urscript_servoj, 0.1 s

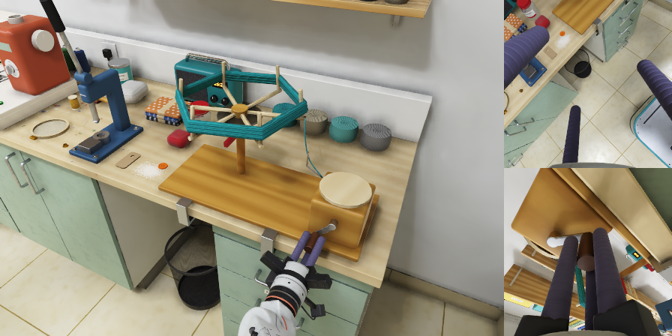R joints 90 59 44 92 -65 65 43, 769 -419 826, 100 -1 -1, -1 0 -100, 24. L joints 98 87 110 141 75 69 2, 502 198 1125, 62 -47 -63, -62 -79 -2, 116. Torso joints 679. Camera 227 -542 1452, 70 36 -61, 45 -89 0
servoj([1.5636, 1.0212, 0.7749, 1.6123, -1.1420, 1.1313, 0.7525]) # right
rq_move(203) # right
servoj([1.7078, 1.5115, 1.9179, 2.4534, 1.3038, 1.2069, 0.0385]) # left
rq_move(0) # left
set_torso([0.679])

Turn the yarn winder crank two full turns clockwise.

servoj([1.6524, 1.0451, 0.7553, 1.6969, -1.0806, 1.1145, 0.6766]) # right
rq_move(212) # right
servoj([1.7144, 1.5073, 1.9235, 2.4514, 1.3081, 1.2163, 0.0370]) # left
set_torso([0.676])
